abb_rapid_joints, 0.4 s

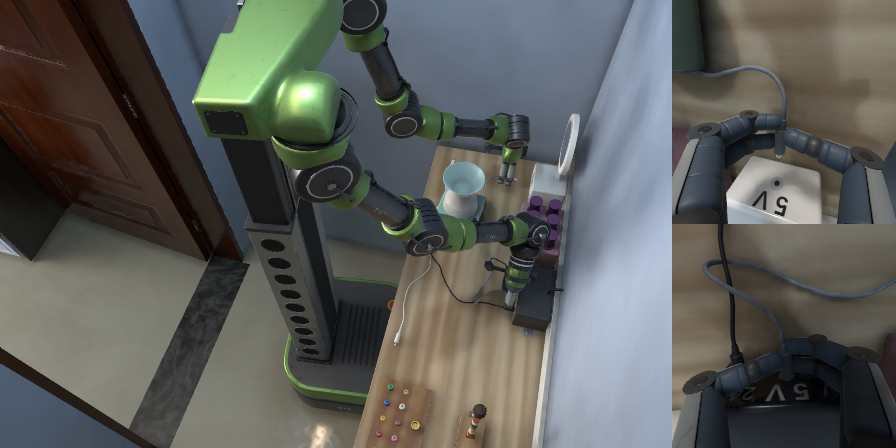R joints -27 25 41 -31 -93 -52, 496 -70 849, -6 1 -100, 11 99 0, 2, tips 0 -8 124, 12 9 130, -12 12 131. L joints 13 9 66 -25 -66 -105, 490 329 846, -4 -25 -97, 18 95 -25, 2, tips 0 7 123, 12 -10 130, -12 -13 130. Torso joints 828. Base. Camera 282 -830 2318, -17 53 -83, 98 16 -10
T_ROB_R: MoveAbsJ [-26.6,24.7,41.5,-30.8,-92.7,-52.3], vmax, fine, tool0;
T_ROB_R: g_MoveTo 1.7;
T_ROB_R: Set_thumb [0.0,-8.3,123.6];
T_ROB_R: Set_index [11.5,9.0,129.8];
T_ROB_R: Set_middle [-11.5,11.9,131.0];
T_ROB_L: MoveAbsJ [13.3,8.8,66.3,-25.1,-65.9,-105.2], vmax, fine, tool0;
T_ROB_L: g_MoveTo 1.9;
T_ROB_L: Set_thumb [0.0,7.3,122.7];
T_ROB_L: Set_index [11.5,-10.0,129.7];
T_ROB_L: Set_middle [-11.5,-13.5,130.1];
Set_torso [827.8];
Set_base [0.0,0.0,0.0];

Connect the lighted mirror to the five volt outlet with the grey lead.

T_ROB_R: MoveAbsJ [-25.7,27.5,37.2,-31.2,-90.8,-52.0], vmax, fine, tool0;
T_ROB_R: g_MoveTo 0.0;
T_ROB_R: Set_thumb [0.0,7.4,112.9];
T_ROB_R: Set_index [11.5,-8.0,118.7];
T_ROB_R: Set_middle [-11.5,-8.1,118.0];
T_ROB_L: MoveAbsJ [13.1,9.3,65.6,-25.3,-65.9,-105.0], vmax, fine, tool0;
T_ROB_L: g_MoveTo 0.0;
T_ROB_L: Set_thumb [0.0,-6.5,113.7];
T_ROB_L: Set_index [11.5,6.2,119.4];
T_ROB_L: Set_middle [-11.5,3.5,119.1];
Set_base [-0.1,0.0,0.0];
